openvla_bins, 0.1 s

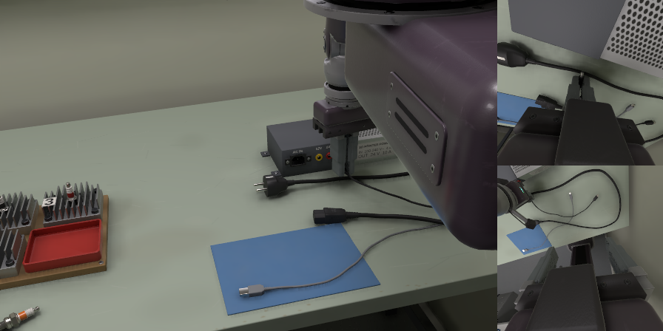R 348 -204 690, 6 87 48, 100 -9 4, 94. L 165 1 915, 6 87 48, 94 -21 26, 8. Camera 494, -6 -87 -48

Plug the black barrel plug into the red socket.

128 128 128 128 128 128 255 126 127 131 128 133 131 0
